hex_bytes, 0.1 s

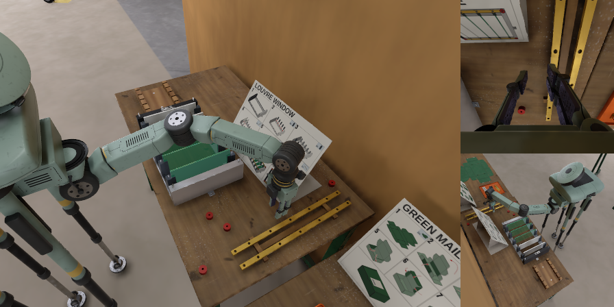R 158 793 511, 0 100 0, 51 0 -86, 36. Base. Camera 871, 0 72 69, 100 0 0

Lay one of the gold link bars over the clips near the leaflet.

800800800800800800B327FF768801
